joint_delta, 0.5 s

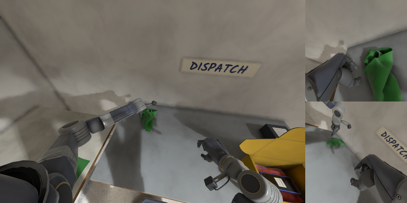R joints 55 -21 -35 138 26 -79 -45, 378 -169 170, 31 9 -95, 87 37 32, 14, tips 14 27 124, 15 68 125, 6 43 74, -10 40 66, -21 39 60. L joints 31 61 -86 68 26 -70 76, 633 205 61, 1 -1 -100, -87 -49 0, 16, tips 15 -25 124, 15 -68 125, 6 -44 75, -10 -40 66, -22 -40 60. Torso joints 619. Base. Head 10 42. Camera 115 15 687, 73 13 -67, 17 -98 0

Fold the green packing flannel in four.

R500499501500501500498499t500500500i500500500m500500500r500500499l500500500 L454496493453508506519499t500500500i500500500m500500500r500500500l500500500 B500500500
